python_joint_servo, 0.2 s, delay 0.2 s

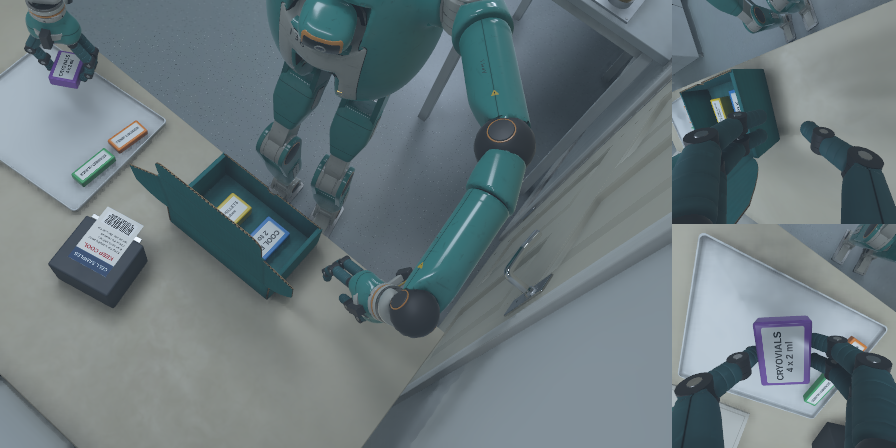R joints 119 84 -121 101 109 -66 -84, 456 -375 964, 1 0 -100, -41 91 0, 46, tips 0 -32 145, 12 31 146, -12 31 146. L joints 97 57 -103 46 -33 88 65, 553 291 958, -22 -49 -84, 37 76 -54, 34, tips 0 26 146, 12 -25 146, -12 -25 147. Torso joints 473. Base. Camera 949 311 1963, -44 -8 -89, -48 86 17
right.servo_j([2.076, 1.466, -2.103, 1.768, 1.909, -1.149, -1.464])
right.gripper.move(0.046)
right.move_thumb(0.000, -0.032, 0.145)
right.move_index(0.012, 0.031, 0.146)
right.move_middle(-0.012, 0.031, 0.146)
left.servo_j([1.697, 0.992, -1.800, 0.804, -0.584, 1.539, 1.131])
left.gripper.move(0.034)
left.move_thumb(0.000, 0.026, 0.146)
left.move_index(0.012, -0.025, 0.146)
left.move_middle(-0.012, -0.025, 0.147)
torso.move(0.473)
base.move(0.000, 0.000, 0.000)

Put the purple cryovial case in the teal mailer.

right.servo_j([2.105, 1.249, -2.063, 1.797, 1.945, -1.120, -1.027])
right.gripper.move(0.031)
right.move_thumb(0.000, -0.007, 0.137)
right.move_index(0.012, 0.012, 0.141)
right.move_middle(-0.012, 0.012, 0.141)
left.servo_j([1.695, 0.990, -1.801, 0.800, -0.584, 1.540, 1.130])
left.gripper.move(0.033)
left.move_index(0.012, -0.026, 0.147)
left.move_middle(-0.012, -0.025, 0.146)
